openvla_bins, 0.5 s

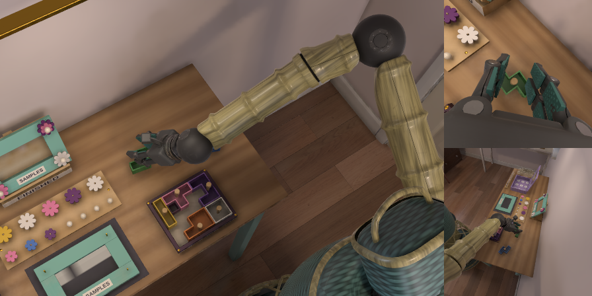R -215 4 1574, -65 4 76, 42 -81 40, 42. Camera 1532, 10 -40 -91

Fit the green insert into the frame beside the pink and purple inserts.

124 133 141 128 128 128 68
